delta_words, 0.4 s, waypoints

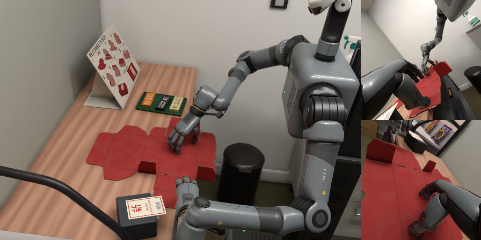R 76 914 1153, -1 100 0, -77 -1 -64, 78, tips 17 -1 123, 28 94 125, 6 93 124, -17 95 121. L 77 859 818, -5 78 63, 5 63 -77, 50, tips 17 -13 123, 27 -80 124, 6 -80 125, -16 -81 121. Base. Camera 931, 3 56 82, 100 -6 0

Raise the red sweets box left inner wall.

R right 2 down 15 away 3 tipaway 1 tipright 1 open 1t500501500i500501500m500501501r500500500 L left 8 down 63 away 30 tipaway 0 open 1t500500500i500500501m500500500r500500500 B500500500
